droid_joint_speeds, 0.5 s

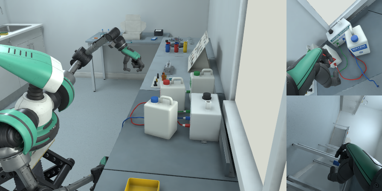R joints 30 8 -67 78 -94 24 32, 364 233 559, 62 65 -45, -72 70 2, 18, tips 17 24 106, 17 70 107, 7 44 74, -9 40 66, -21 40 59. L joints -4 111 59 105 100 -88 32, 486 321 1125, -1 2 -100, -100 0 1, 18, tips 17 -24 106, 17 -70 108, 6 -43 74, -10 -40 66, -21 -39 59. Torso joints 137. Base. Camera 746 -1003 1600, -14 90 -41, 99 15 -2

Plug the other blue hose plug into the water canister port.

[0.08, -0.18, -0.01, -0.16, -0.07, -0.04, 0.06, 0.82, 0.000, 0.000, 0.000, 0.000, 0.000, 0.000, 0.000, 0.000, 0.000, 0.000, 0.000, 0.000, 0.000, 0.000, 0.000, 0.00, 0.00, 0.00, 0.00, 0.00, 0.00, 0.00, 0.81, 0.000, 0.000, 0.000, 0.000, 0.000, 0.000, 0.000, 0.000, 0.000, 0.000, 0.000, 0.000, 0.000, 0.000, 0.000, 0.000, 0.000, 0.000, 0.000]
